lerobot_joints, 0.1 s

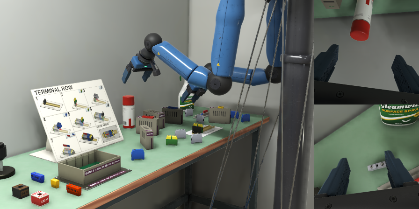R joints -7 -10 105 -13 -56 -147, 516 -208 92, 65 -12 -75, -33 -93 -14, 62. L joints 9 -1 125 19 -86 -24, 532 216 248, 63 -23 -74, 34 94 0, 94. Torso joints 677. Base. Camera -620 1608 490, 58 -79 -20, -80 -59 0
{"right_j1.pos": -6.8, "right_j2.pos": -9.9, "right_j3.pos": 105.3, "right_j4.pos": -13.5, "right_j5.pos": -56.3, "right_j6.pos": -147.2, "right_grip.pos": 66, "left_j1.pos": 9.2, "left_j2.pos": -0.9, "left_j3.pos": 124.8, "left_j4.pos": 19.0, "left_j5.pos": -86.0, "left_j6.pos": -24.0, "left_grip.pos": 100, "t1.pos": 676.9, "forward.pos": 0.0, "left.pos": 0.0, "turn_left.pos": 0.0}

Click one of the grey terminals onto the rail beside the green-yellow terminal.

{"right_j1.pos": -6.1, "right_j2.pos": -9.4, "right_j3.pos": 102.0, "right_j4.pos": -16.7, "right_j5.pos": -51.4, "right_j6.pos": -152.2, "right_grip.pos": 66, "left_j1.pos": 9.2, "left_j2.pos": -1.0, "left_j3.pos": 124.9, "left_j4.pos": 18.9, "left_j5.pos": -86.0, "left_j6.pos": -24.0, "left_grip.pos": 100, "t1.pos": 676.9, "forward.pos": 0.0, "left.pos": 0.0, "turn_left.pos": 0.0}
